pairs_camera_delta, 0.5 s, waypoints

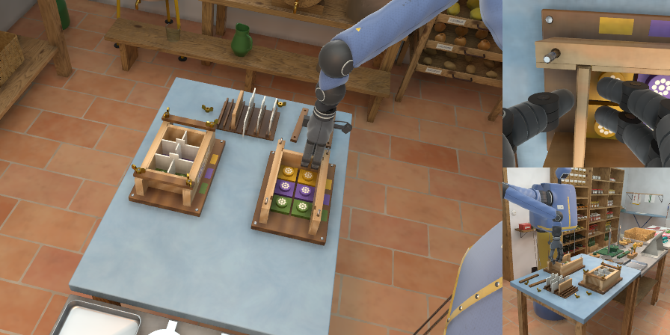R 179 -32 1430, -9 63 77, -22 74 -63, 20, tips 0 -23 176, 15 19 178, -15 20 178. Base. Camera 1108, 9 -66 -75

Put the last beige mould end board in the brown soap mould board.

position x=-13 y=-41 z=-21 rotation rx=-0.6 ry=+4.2 rz=+4.9 grip=-1 thumb thumb_x=+0 thumb_y=+2 thumb_z=+0 index index_x=+0 index_y=+1 index_z=+0 middle middle_x=+0 middle_y=+1 middle_z=+0
